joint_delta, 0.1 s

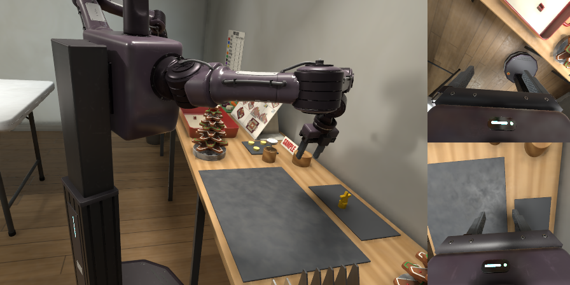R joints 118 71 -120 93 -74 19 -129, 497 -383 159, 12 24 -96, 88 -47 -1, 60. L joints -1 129 2 116 -71 34 126, 384 402 255, 0 0 -100, 5 -100 0, 110. Torso joints 764. Base. Camera -368 -758 555, 66 64 -40, 72 -68 10

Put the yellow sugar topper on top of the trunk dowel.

R483467468385505523393500 L499500500500501499501500 T501 B500500500
